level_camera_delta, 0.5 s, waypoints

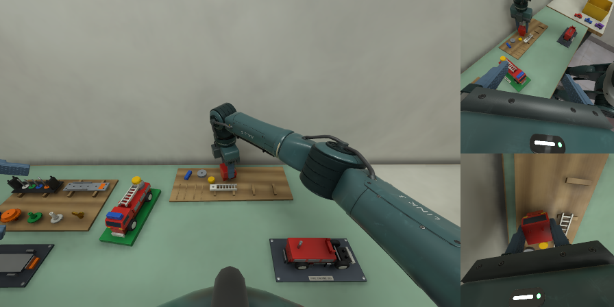R -7 462 467, 6 100 2, 35 0 -94, 47. L -335 231 175, 73 57 38, 43 6 -90, 110. Base. Head 0 40. Camera 509, 0 64 77, 100 0 0

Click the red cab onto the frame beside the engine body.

R564452448501510501489 L500500500 B500500500 E501500
